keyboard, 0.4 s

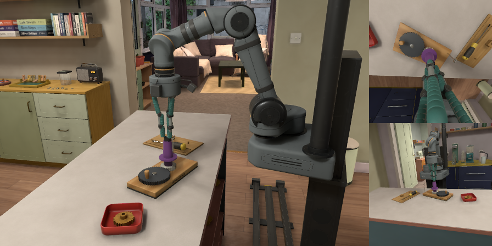R -67 363 943, 0 100 0, -59 0 80, 15. Base. Camera 520, -1 33 94, 100 2 0

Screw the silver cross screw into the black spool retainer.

> f2 q47
